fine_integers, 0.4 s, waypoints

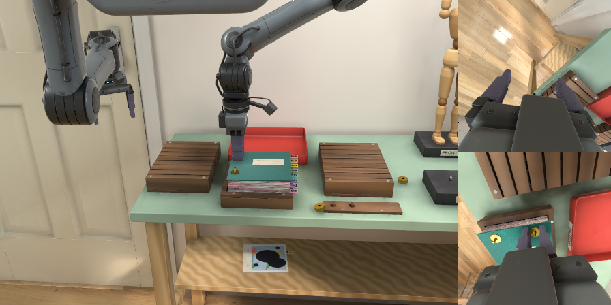R 303 -38 84, 0 0 -100, 100 1 0, 21. L 410 333 147, 0 0 -100, 50 -87 0, 94. Base. Camera -773 -166 599, 90 13 -43, 12 -99 -4
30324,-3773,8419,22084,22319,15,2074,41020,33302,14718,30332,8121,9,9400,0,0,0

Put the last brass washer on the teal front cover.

30320,-3771,8418,22074,22287,47,3573,41013,33319,14683,30332,8122,6,9400,-1,0,0
